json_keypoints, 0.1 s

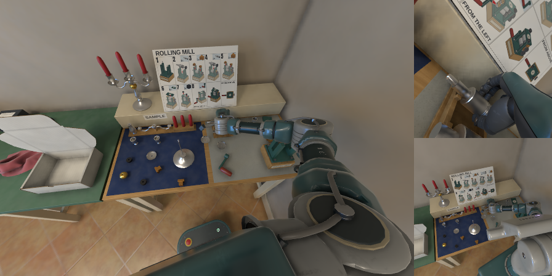R 632 -290 38, 23 -33 -91, 93 -19 31, 31, tips 16 24 124, 24 70 125, 6 70 125, -10 40 62, -21 40 56. Camera 125 -28 663, 55 -18 -82, -31 -95 0
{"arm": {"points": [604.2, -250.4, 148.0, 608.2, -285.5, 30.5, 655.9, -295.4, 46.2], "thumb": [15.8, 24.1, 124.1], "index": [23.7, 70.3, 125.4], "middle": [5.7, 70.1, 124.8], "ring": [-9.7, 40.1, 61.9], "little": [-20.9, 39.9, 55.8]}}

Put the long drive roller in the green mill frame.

{"arm": {"points": [587.9, -254.4, 175.6, 606.4, -292.8, 62.0, 638.9, -299.5, 75.2], "thumb": [18.2, 54.5, 113.9], "index": [21.5, 53.1, 121.2], "middle": [5.2, 54.6, 119.6], "ring": [-9.7, 40.1, 58.9], "little": [-20.9, 39.8, 53.8]}}
